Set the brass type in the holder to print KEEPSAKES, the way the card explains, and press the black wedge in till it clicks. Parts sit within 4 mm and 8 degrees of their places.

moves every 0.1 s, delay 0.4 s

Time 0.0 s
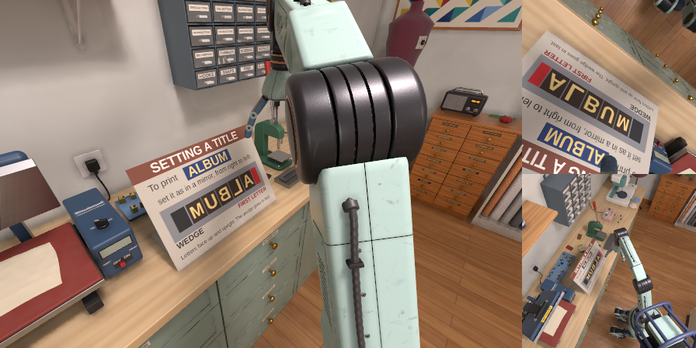C533 R510555387500600499443500418142t500418647i571541647m429541647e517516303 E445533

hold
R500498500
R500493500e501494500
R500487500e501486499
R500481500e501480499
R500477500e501479501
R500473500e501480503
R500475501e501480502
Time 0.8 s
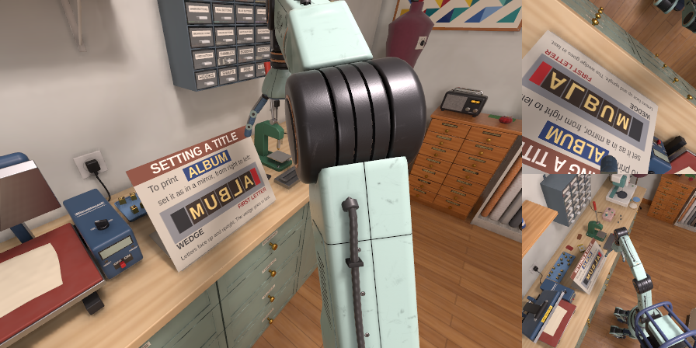C533 R510554387500600499443500418142t500418647i571541647m429541647e517517304 E445533

R500477501e501479501
R499478500e500478500
R499478500e500477499
R500479500e500476498
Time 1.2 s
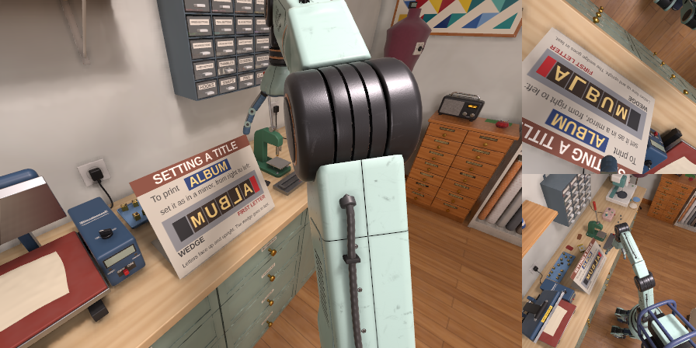C533 R509553387500600500443500418142t500418647i571541647m429541647e516517305 E445533

R500478500e500475498
R500477500500500501500e500475498
R500478500e500475498
R500479500e500475498
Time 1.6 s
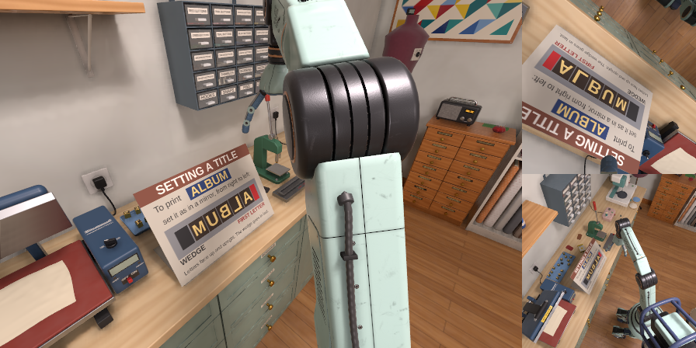C533 R508552388500600499443500418142t500418647i571541647m429541647e516518305 E445533

R499480501e500474498
R499483501e500473497
R500489500e500474496
R500495500500500499500e500484497
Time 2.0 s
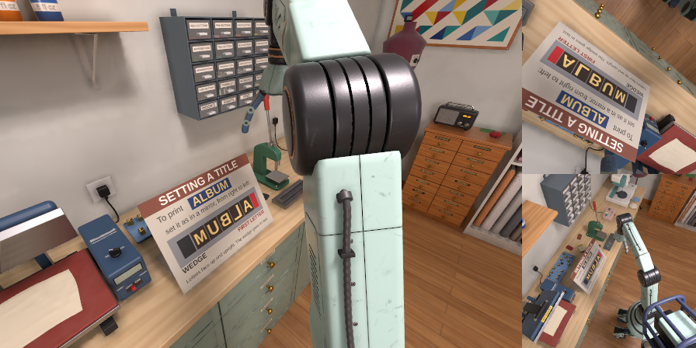C533 R508553388499600499443499418142t500418647i571541647m429541647e516515305 E445533

R501500500
hold
R503498498
hold
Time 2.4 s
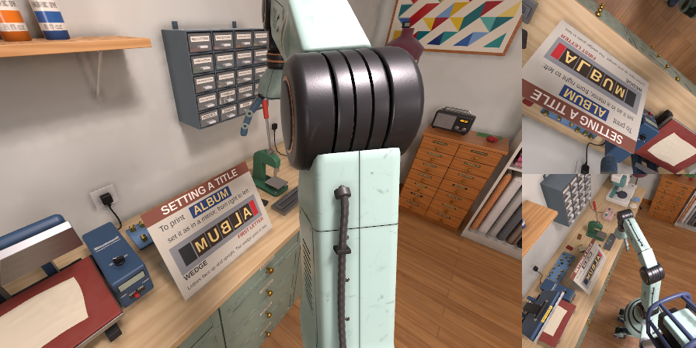C533 R507556388500600499443499418142t500418647i571541647m429541647e516513304 E445533

hold
B501499500
B502496499
B504491497
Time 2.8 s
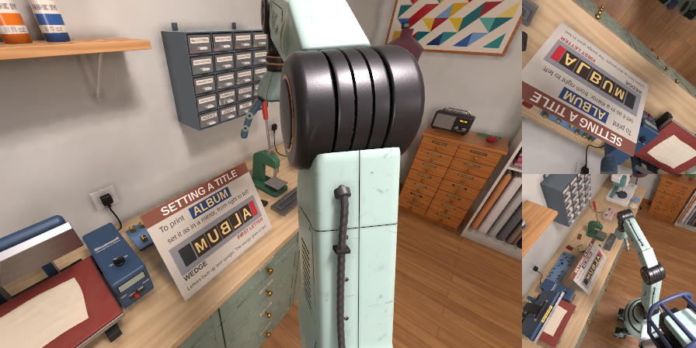C533 R507556388500600500443500418142t500418647i571541647m429541647e515514304 E445533

B507486496
B509482495
B511478494
B513475493
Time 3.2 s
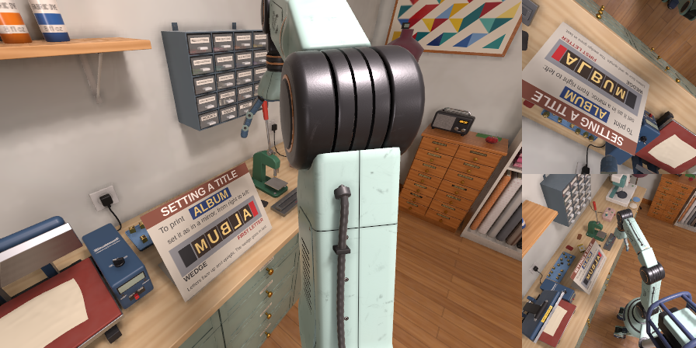C533 R507556388500600500443500418142t500418647i571541647m429541647e515513304 E445533

B514472492
B516468491
B517466490
B517465490
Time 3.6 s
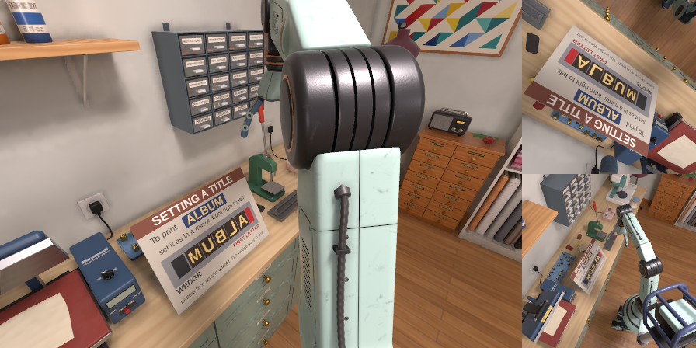C533 R507556388500600500443500418142t500418647i571541647m429541647e515513304 E445533

B518463490
B519462490
B518463490
B518464490
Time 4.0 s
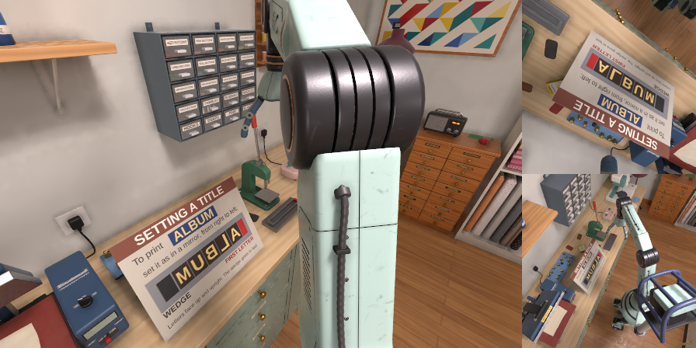C533 R507556388500600499443499418142t500418647i571541647m429541647e515514302 E445533

B518464490
B517465490
B515469491
B514472492
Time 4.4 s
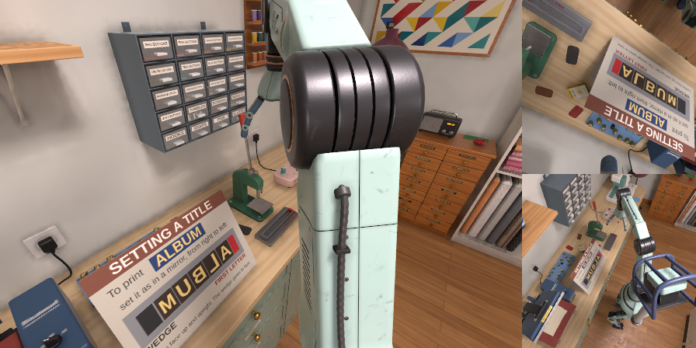C533 R507556388500600499443499418142t500418647i571541647m429541647e515514304 E445533

B513475493
B511478494
B509482495
B507486496
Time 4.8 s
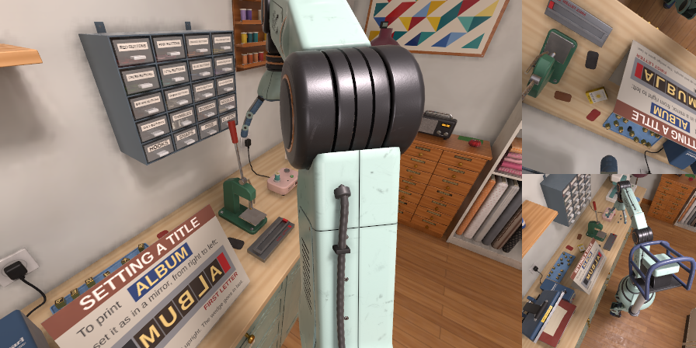C533 R507556388500600499443499418142t500418647i571541647m429541647e515514302 E445533

B504491497
B502495498
hold
hold
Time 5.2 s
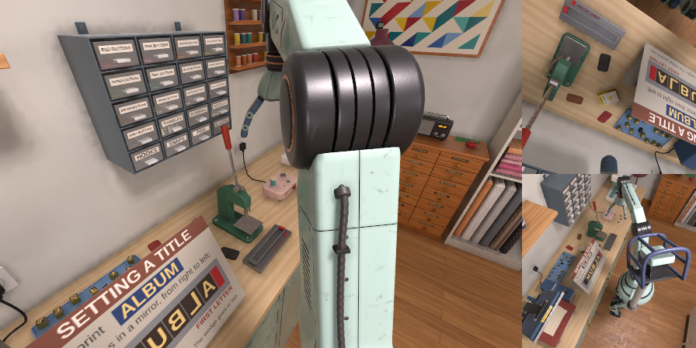C533 R507556388500600499443499418142t500418647i571541647m429541647e515514303 E445533

hold
hold
hold
E503502
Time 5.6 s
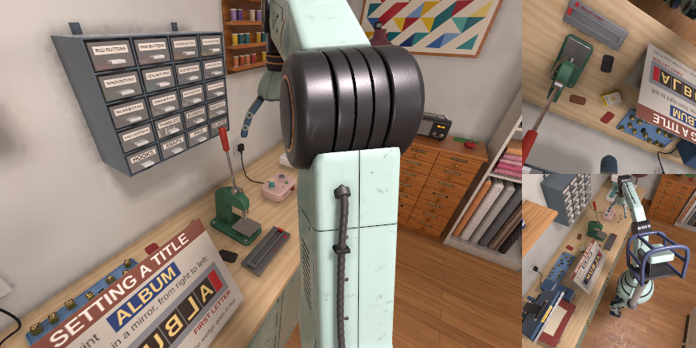C533 R507556388500600499443499418142t500418647i571541647m429541647e515514304 E445533

E521510
E551525
E581540
E598548
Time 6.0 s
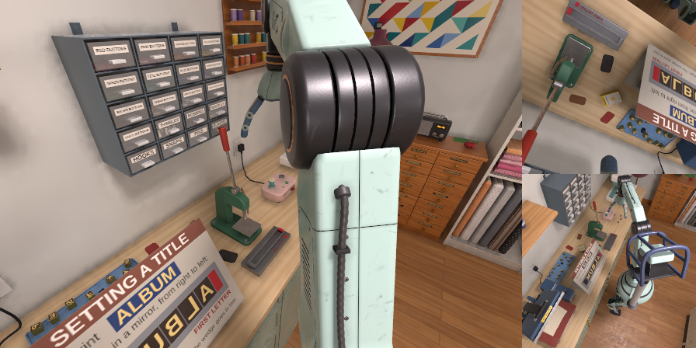C533 R507556388500600500443500418142t500418647i571541647m429541647e515514304 E445533

E593546
E568533
hold
hold
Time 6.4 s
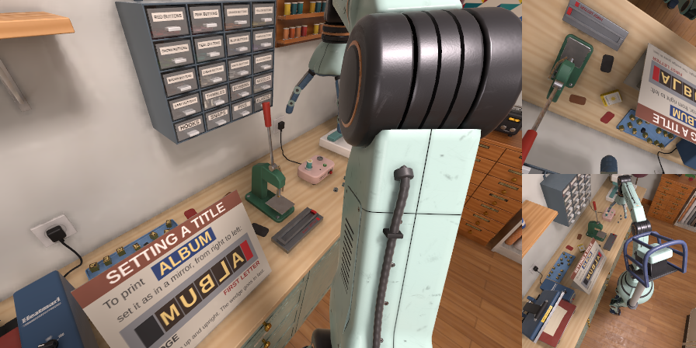C540 R543553383500600500426500433142t500418647i571541647m429541647e532511299 E458539

hold
hold
hold
hold
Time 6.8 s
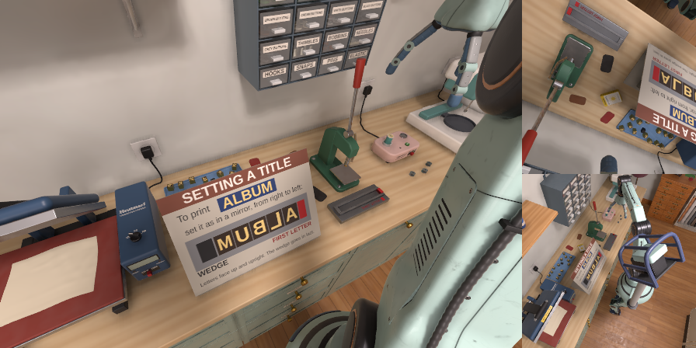C548 R585551366500600500410500457142t500418647i571541647m429541647e551508289 E475547

R499500500500501500500t500501500i499500500m501500500
R494503502500504500500t500512500i490494500m510494500
R487507504500509500500
R475513508499518501500t500510499i491495499m509495499
R463519511499526501500t500507499i491495499m509495499
R453524514499532501500t500506500i490495500m510495500
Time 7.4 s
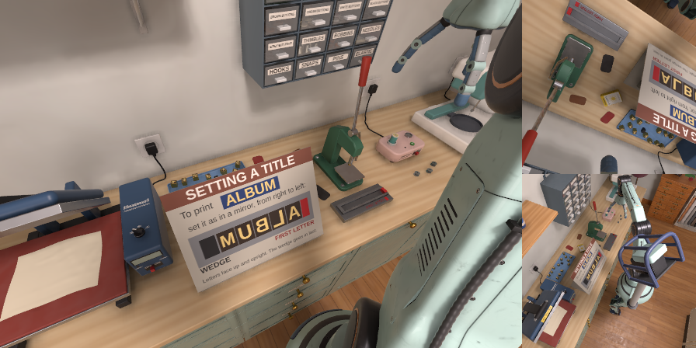C548 R586551365500600500409500458142t500418647i571541647m429541647e551508289 E475547

R447526516499537501500t500506500i490494500m510494500
R445527517498539501500t500506500i489494500m511494500
R445528516498539501500t500507500i490494500m510494500
R444529517498540501500t500508500i490494500m510494500
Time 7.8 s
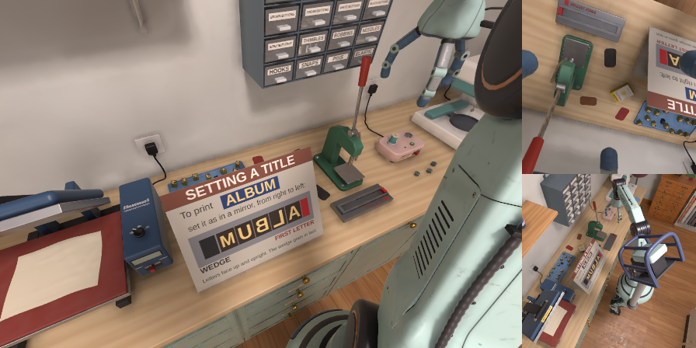C548 R573558369499600499401499488115t500433646i556533646m444533646e547508288 E475547

R444529517498540501500t500508500i490494500m510494500
R444529517499539500500t500509500i490494500m510494500
R444530517498539500500t500509500i490494500m510494500
R445529516498539501500t500511500i490494500m510494500
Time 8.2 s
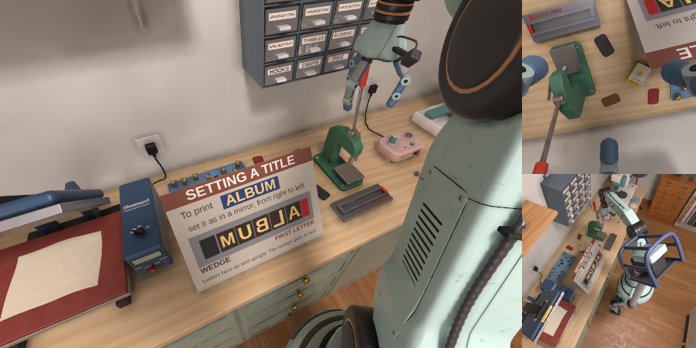C548 R552568375498600497408500538094t500440646i545526647m455526647e543509291 E475547

R445530517499540501500t500512500i489494500m510494500
R445532516499539500500t500512500i490494500m510494500
R445536514499537500500t500512500i495497500m505497500
R448542511500533500500t500512500i496498500m504497500
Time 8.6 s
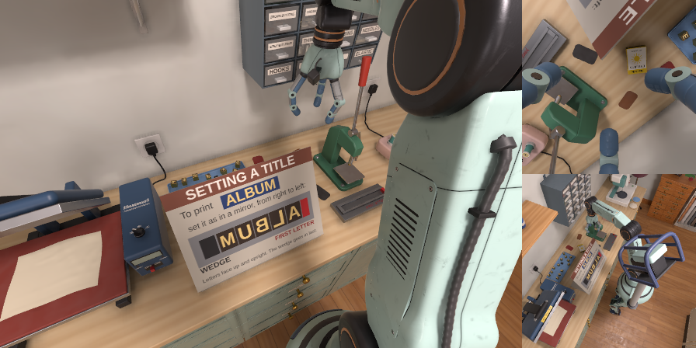C548 R527581383497600495445503583069t500451646i534519647m466520647e537512299 E475547

R453547507501528500500t500503500i498499499m502499499
R458552504501523499500t500506497i488493495m512493495
R462556502502518499500t500505500i499499500m501500500
R465559501502515499500t500509498i491495497m509495497
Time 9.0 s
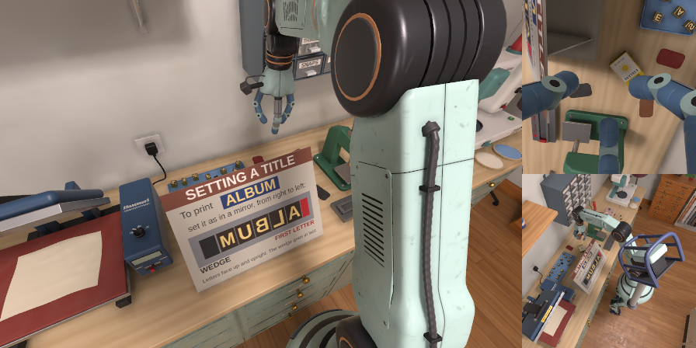C548 R503595389496600495500505600042t500466647i523513647m477513647e528519309 E475547

R467560500502514499500t500516494i483490490m517490490
R469559500502512499500t500499501i504503502m496502502
R472558500501511499500i510506504
R479551500501509499500m487508506
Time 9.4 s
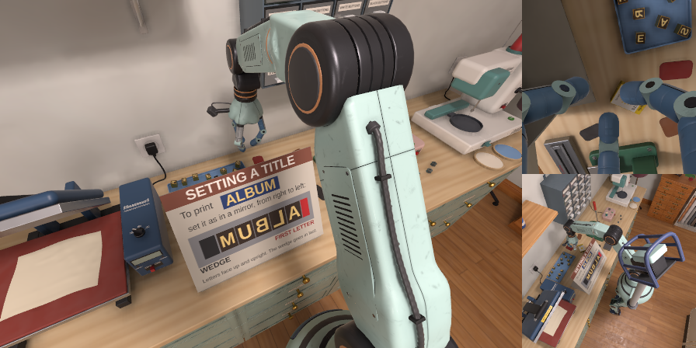C548 R484617391497600497535504594025t500474645i516509644m484509644e519527316 E475547

R486541500501506499500
R493529500501503500500i502501501
R497517501
R499508500
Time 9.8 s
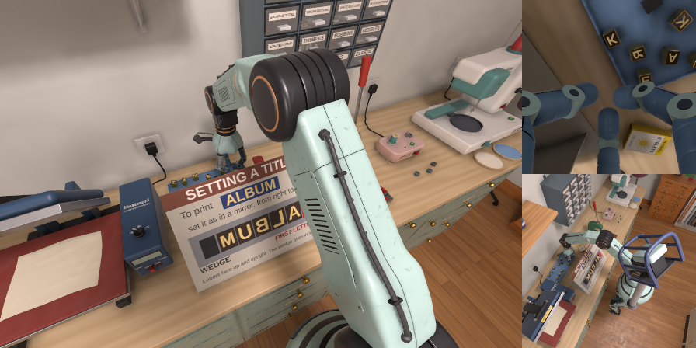C548 R469646390500600499554501584025t500477646i517510645m483509646e506541325 E475547

hold
R500500500
hold
R500501501
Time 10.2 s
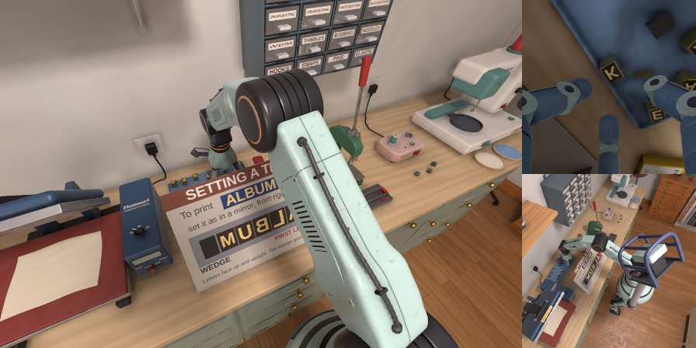C548 R466656390500600500557500582032t500476647i520512647m479512647e503546328 E475547

R498509505
R495518508
R496523506
R499521502t500505500i496497500m504498500
R500515500
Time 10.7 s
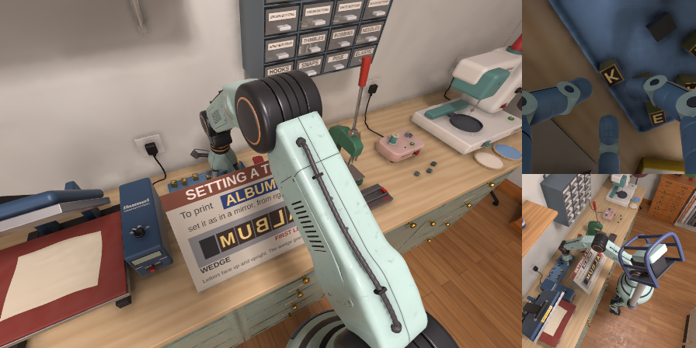C548 R466657390500600500557500582032t500476647i520512647m479512647e503546328 E475547

R500509500t500505500i495497500m504498500
Rt500499500i495497500m504497500
Ri495498500m500499500
Ri495497500
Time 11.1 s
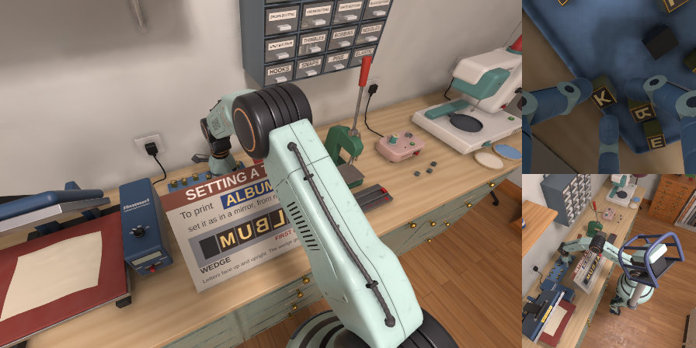C548 R465666393500600500557500582028t500478647i519511647m481511647e501553332 E475547

Ri495497500
Rt500502499i498499499m503498499
Rt500506498i495497497m507496497
Rt500509497i492495494m511493495
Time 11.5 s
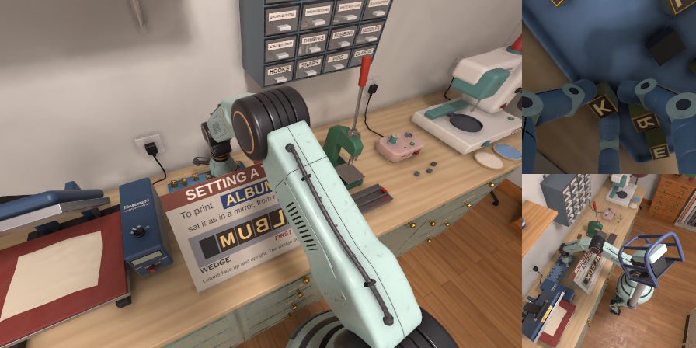C548 R465668393500600500557500582022t500478647i513508647m483510647e501554332 E475547

R500500500t500509496i491495494m511493494
Rt500507498i494497497m509493496
Rt500505498i497498498m507494497
R500499500
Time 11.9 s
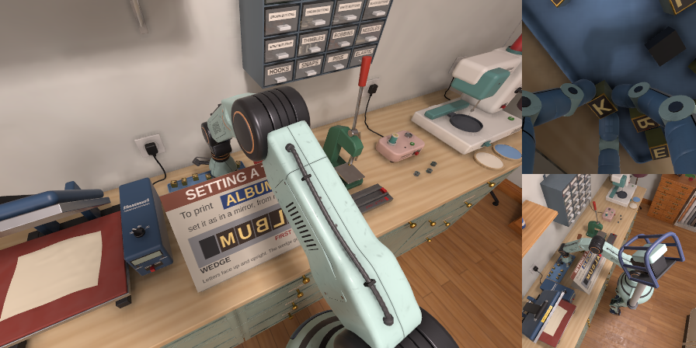C548 R465668393500600500557500582017t500479646i509505646m484510647e501554332 E475547

R500493500
R501485500m506494496
R504476500
R511470500500499501500
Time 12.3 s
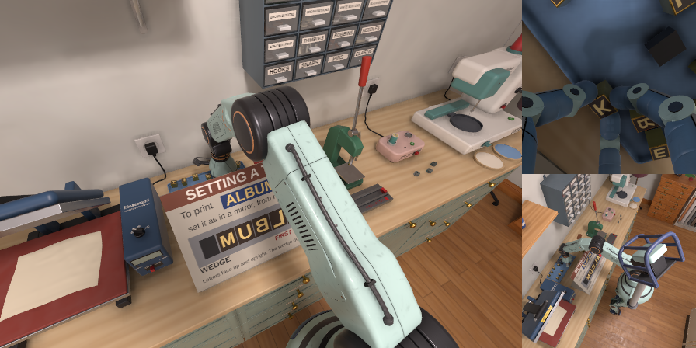C548 R465668393500600500557500582015t500480646i508505645m485510646e501554332 E475547

R524463501500496501500t500507497i494498498m508493496
R537459501501494502500t500508497i493497497m509492495
R547458502501493502500t500509496
R552460503500492502500
